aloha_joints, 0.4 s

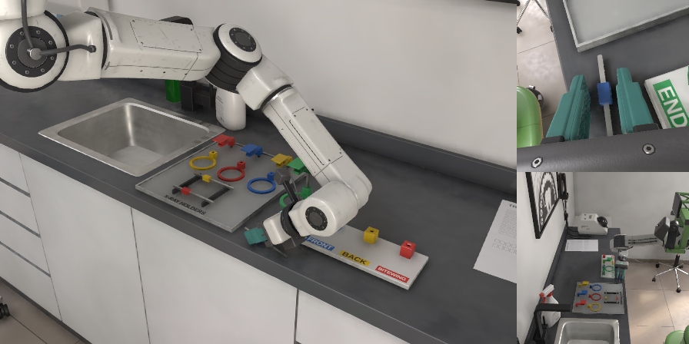R joints 5 80 127 80 -81 -102 5, 675 -143 19, 7 77 -64, 99 -10 -1, 29. Torso joints 564. Base. Camera 27 -685 647, 67 56 -50, 65 -76 1
[0.084, 1.392, 2.219, 1.402, -1.405, -1.784, 0.082, 0.31, 0.564, 0.000, 0.000, 0.000]

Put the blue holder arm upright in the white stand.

[0.084, 1.392, 2.219, 1.402, -1.405, -1.784, 0.082, 0.00, 0.564, 0.000, 0.000, 0.000]
